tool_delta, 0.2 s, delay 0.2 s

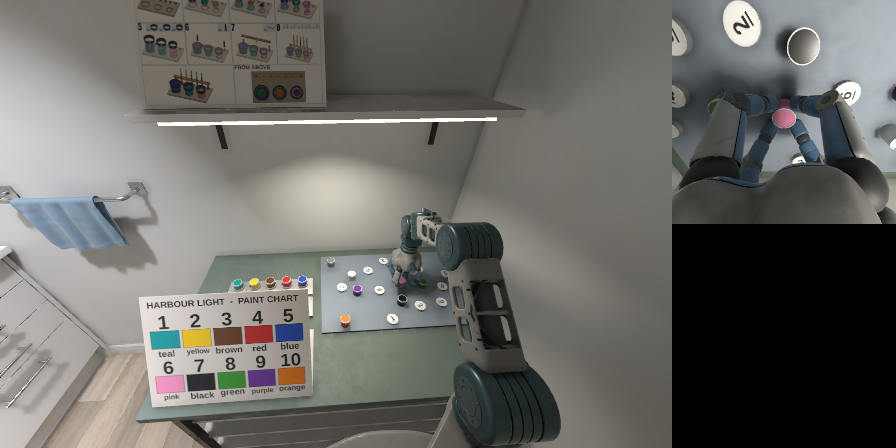R 254 721 623, 0 100 0, -76 0 65, 30, tips 0 -24 158, 24 0 159, 0 24 158, -24 0 159. Base. Camera 1565, 0 59 81, 100 0 0

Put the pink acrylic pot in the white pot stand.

R537528465500500500482t500509496i487500493m500486493r513500492 B500500500
